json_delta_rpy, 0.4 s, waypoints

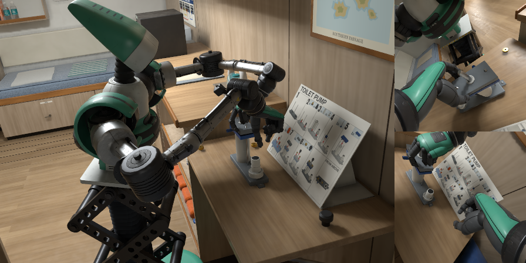R 490 -142 1043, 0 -1 -100, 65 76 -1, 10, tips 15 29 124, 15 65 125, 7 43 74, -10 40 66, -22 39 59. L 435 107 978, -3 3 -100, 94 33 -2, 50, tips 16 -14 124, 24 -79 125, 6 -79 125, -10 -43 56, -22 -41 51. Base. Camera 434 -1132 1550, -13 90 -42, 99 9 -10

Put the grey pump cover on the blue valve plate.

{"right": {"position": {"x": 0.2, "y": -0.1, "z": 0.1}, "rotation": {"roll": 0.3, "pitch": -0.4, "yaw": -0.3}, "grip": 0.10, "thumb": {"thumb_x": 0.0, "thumb_y": 0.1, "thumb_z": 0.0}, "index": {"index_x": -0.6, "index_y": 0.1, "index_z": -0.2}, "middle": {"middle_x": -0.1, "middle_y": -0.8, "middle_z": -0.7}, "ring": {"ring_x": 0.0, "ring_y": 0.1, "ring_z": -0.5}, "little": {"little_x": 0.2, "little_y": 0.0, "little_z": 0.0}}, "left": {"position": {"x": 0.0, "y": 0.0, "z": -6.0}, "rotation": {"roll": 0.8, "pitch": 0.1, "yaw": -0.2}, "grip": 0.37, "thumb": {"thumb_x": 2.2, "thumb_y": -29.5, "thumb_z": -6.9}, "index": {"index_x": -1.5, "index_y": 16.1, "index_z": -2.9}, "middle": {"middle_x": 0.0, "middle_y": 14.3, "middle_z": -4.2}, "ring": {"ring_x": -0.1, "ring_y": -0.3, "ring_z": -0.2}, "little": {"little_x": 0.4, "little_y": 0.0, "little_z": 0.0}}, "base": {"forward": 0.0, "left": 0.1, "turn_left": 0.0}}
